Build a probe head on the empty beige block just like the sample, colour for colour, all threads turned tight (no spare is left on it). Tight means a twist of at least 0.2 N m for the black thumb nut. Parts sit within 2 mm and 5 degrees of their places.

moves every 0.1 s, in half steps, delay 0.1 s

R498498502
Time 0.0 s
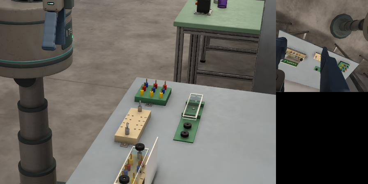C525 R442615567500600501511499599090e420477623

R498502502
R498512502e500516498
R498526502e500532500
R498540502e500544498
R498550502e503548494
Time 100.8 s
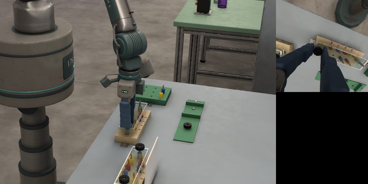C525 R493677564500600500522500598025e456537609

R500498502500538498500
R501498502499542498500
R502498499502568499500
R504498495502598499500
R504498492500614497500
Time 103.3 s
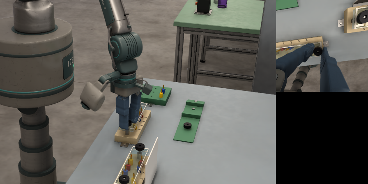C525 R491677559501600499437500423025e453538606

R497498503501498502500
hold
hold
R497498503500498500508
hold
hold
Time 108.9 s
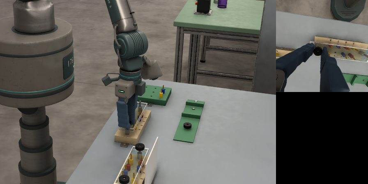C525 R494677564499600500548500587025e456537609

R504496492500616497500
R502496491500614497500
R500496493499590497500
R497496495499558497500
R496496497498542500500
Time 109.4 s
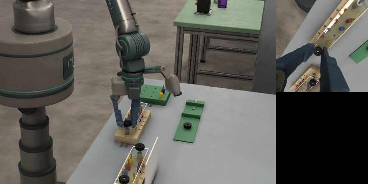C525 R496677562500600500599500512025e456538608

R496496498498538500500
R496496498500538500500
R496496498500542500500
R493496495500568500500
R492496494500598498500
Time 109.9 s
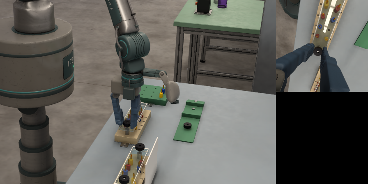C525 R496677561500600500596500473025e456539607

R488496492499614498500
R487496494500618500500
R484496496500618500500
R484496499500618500500
R482496502500616500500
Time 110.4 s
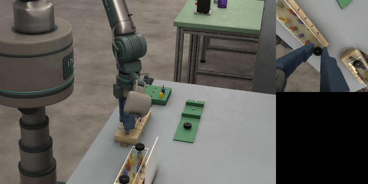C525 R494677558501600500523500403025e455539606

R483496504502614500500
R485496507502600500500
R488496508500578500500
R492496506501546502500
hold
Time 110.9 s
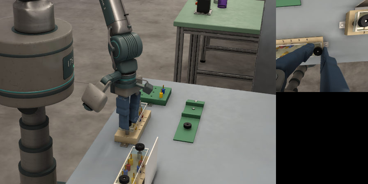C525 R491677559501600499439500420025e453538606

hold
R497496503500498500500
hold
R497496503500498500508
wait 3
R498496501500498500500
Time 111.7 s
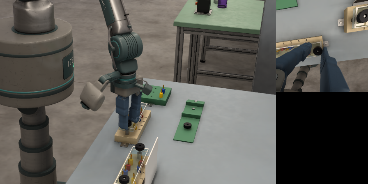C525 R491677559500600500437500422033e454538606

R499494498500482500500
R499490496500462500500
R504490495500432500500
R510492497498408501500
R513496501498396501500
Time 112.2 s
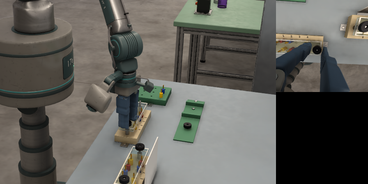C525 R491676558500600500461500408033e453538606

R513498503500394500500
R510498506500394500500
R511496508498394500500
R511496511498394499500
R508496513500396500500
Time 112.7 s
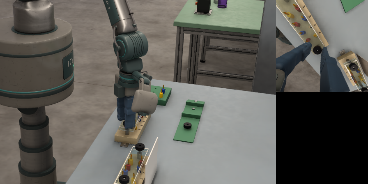C525 R495676558500600500555500416033e455539607

R504496513500396500500
R502496513500394500500
R500498515500394500500
R499498516500394500500
R496498516500394500500
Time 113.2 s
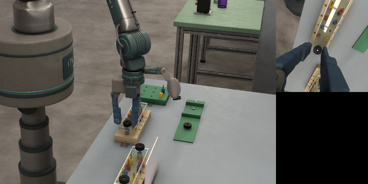C525 R496676561500600500600500499033e456538608

R493496515498398500500
R490500509500416500500
R490504505500440500467
R492504501500470500500
R496500501500490500500
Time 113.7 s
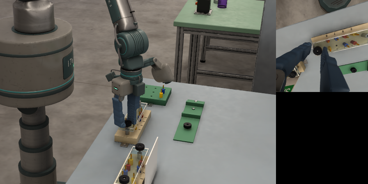C525 R495677564501600500569500573033e456537609

hold
R497498503500504500500
R500498500498528501500
R500498497498556501500
R500498494500584500500
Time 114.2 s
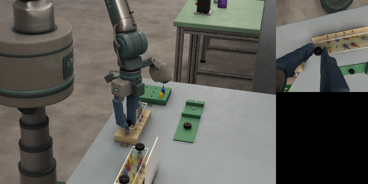C525 R495677564501600500571499571024e456537608

R499498492500602500500
R498498490500612500500
R495498490500614500500
R493498491500608500500
R491498493500596500500
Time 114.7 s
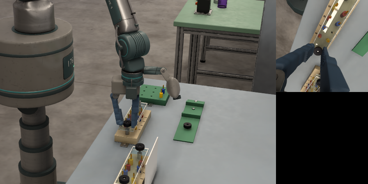C525 R496677561500600500599500486024e456538608

R490498497500572500500
R492498498500550500500
R492498499500540500500
R492498499500538500500
R492498500500538500500
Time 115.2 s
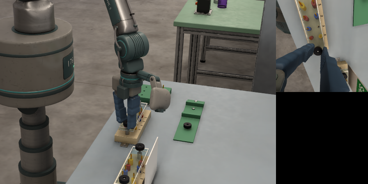C525 R495677559500600500572500431024e456539607

R492498500500536500500
R492498501500536500500
R490498501500538500500
R490498501500538500500
R490498502500536500500
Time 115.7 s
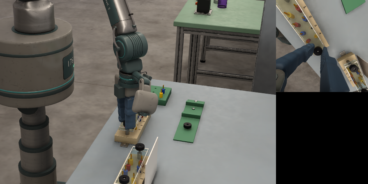C525 R494677559501600500544500410024e455539606

R490498503500536500500
R491498503500536500500
R491498504500538500500
R489498504502538500500
R489498505502538500500
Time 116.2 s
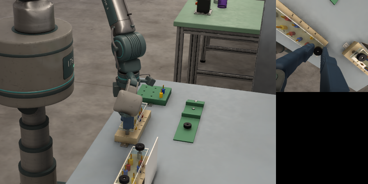C525 R493677558501600499512499401024e454538606

R498496502500500500500
hold
hold
hold
hold
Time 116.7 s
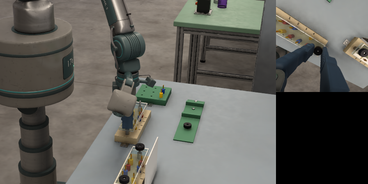C525 R493677558501600499505499400024e454538606

R500496502500500500500
R498498504502512500500
R496498504502524500500
R496498506502520502500
R496498506502510502500
hold
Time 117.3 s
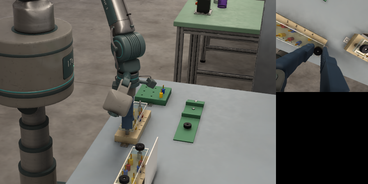C525 R493677558500600500495500400024e454538606

hold
R498496502500500500500
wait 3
R498496502500500500510
R498496502500500500509
hold
hold
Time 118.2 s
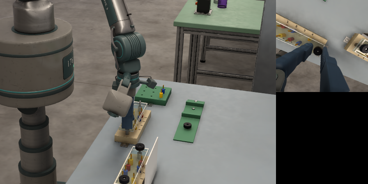C525 R493677558500600500494500400034e454539606

hold
R498494502
R498488500500502500500
R498474500
R500466502
R509468509
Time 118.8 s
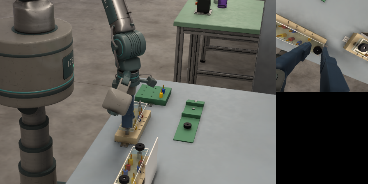C525 R493674558500600500493500400033e454537607

R519478515
R527488518500498500500
R529496518500486500500
R529498520500466500500
R531496519500450500500
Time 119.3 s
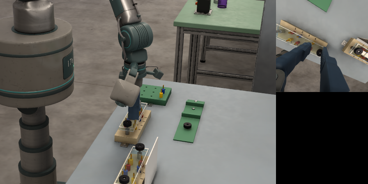C525 R498670561500600500497500400033e456535610

R531496520500442498500
R529496521500434498500
R530496520498416499500
R530496521498400499500
R531498522500392500500
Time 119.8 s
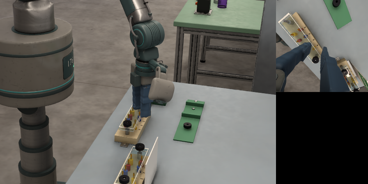C525 R507670566500600500554500416033e460536613

R529498519500392500500
R529498521500392500500
R530496520499392498500
R531496520500392498500
R530496520500392500500
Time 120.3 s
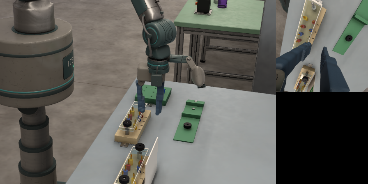C525 R515670571500600500600500500033e465538616

R529496520500392500500
R530496521500394500500
R530498520500394500500
R531498520500392500500
R530498521500392500500
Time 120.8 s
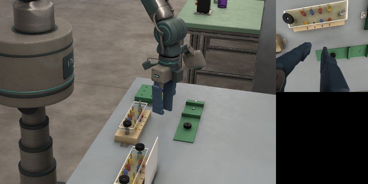C525 R524670576500600500554500584033e469540619

R529496521500392500500
R530496519498392500500
R529500521498392500500
R528506519500394500500
R525512518500400500500
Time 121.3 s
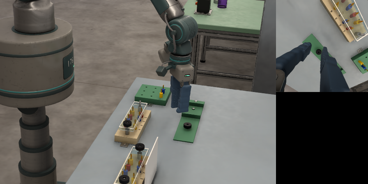C525 R532670581500600500457500590033e473543622

R521518515500416500500
R515524513499432499500
R508530509499440498500
R505532504500452500500
R501532502500470500500
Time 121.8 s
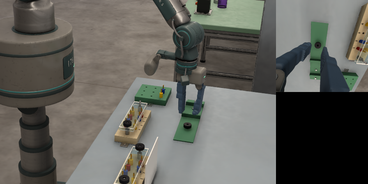C525 R538676584500600500407500537033e477549623

R499526502
R497512503498496499500
hold
R499496502500500500500
hold
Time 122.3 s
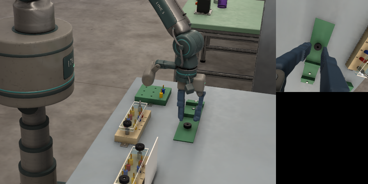C525 R538682584501600500403501523033e479553622

hold
R498508500
R498520500
R500526500
R502524500
